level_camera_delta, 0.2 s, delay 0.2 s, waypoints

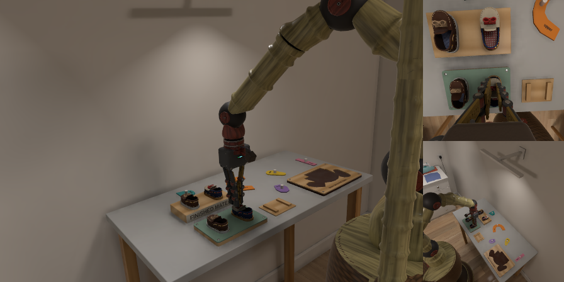R 49 493 959, 0 100 0, 81 0 58, 12. Base. Camera 559, -2 29 96, 100 7 0

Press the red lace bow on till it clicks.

R502516498501500500500 B500500500
